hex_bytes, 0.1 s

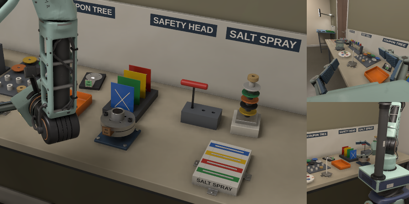R -321 561 1031, -52 7 85, 77 -40 50, 138. Base. Camera 775, 2 52 86, 100 -3 0

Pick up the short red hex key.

8008008008008008000009077A587D
